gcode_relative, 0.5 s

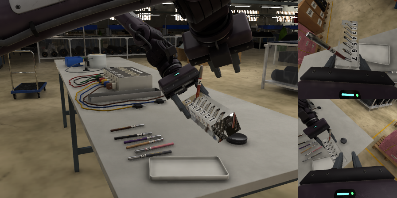R 515 -243 270, 59 52 -62, 79 -52 32, 27. L 526 -107 145, 29 -73 -63, -89 4 -45, 60. Camera 211 -708 349, 27 93 -26, 96 -28 0

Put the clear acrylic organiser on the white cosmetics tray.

T1 G91 G1 X0.2 Y-0.7 Z-0.1 A-0.2 B-0.2 C0.2 S27.1
T2 G91 G1 X-26.1 Y-12.3 Z-8.5 A-3.6 B6.3 C18.1 S49.9
